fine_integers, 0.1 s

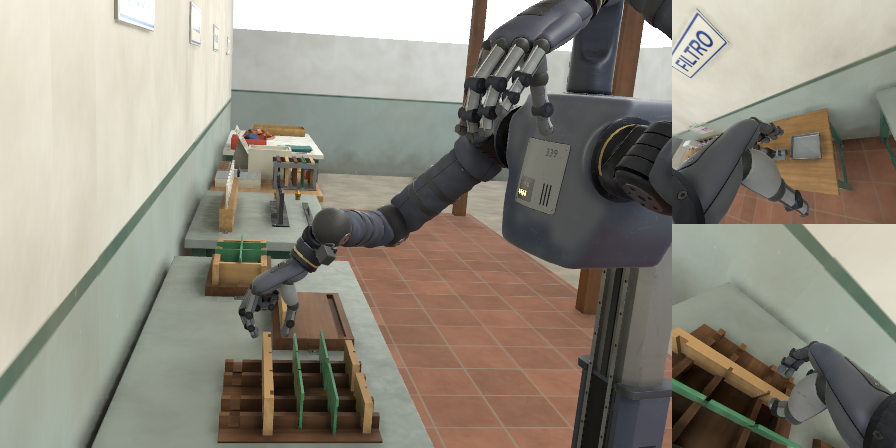R 532 -182 962, 0 -1 -100, 99 -17 1, 39, tips 15 20 124, 23 74 126, 7 74 125, -10 40 66, -21 39 60. L 396 360 1392, 0 0 -100, -95 -31 0, 96, tips 15 12 123, 21 -106 124, 4 -106 125, -13 -107 122, -28 -104 102. Camera 773 1023 1436, -28 -94 -21, -96 27 6
53196,-18176,96169,23944,20222,-17,3922,1510,1970,12432,2346,7392,12574,670,7393,12525,-950,3987,6616,-2109,3873,5991,39606,35960,139151,25381,-18492,17,9600,1508,1198,12309,2107,-10568,12423,400,-10622,12529,-1253,-10688,12155,-2814,-10439,10221

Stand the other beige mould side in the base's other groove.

54017,-15010,94757,23932,20230,26,3912,1521,1974,12433,2345,7411,12576,673,7395,12527,-952,3989,6631,-2090,3873,5994,39597,35935,139184,25370,-18493,26,9600,1508,1198,12309,2107,-10568,12423,400,-10622,12529,-1252,-10688,12155,-2814,-10439,10221
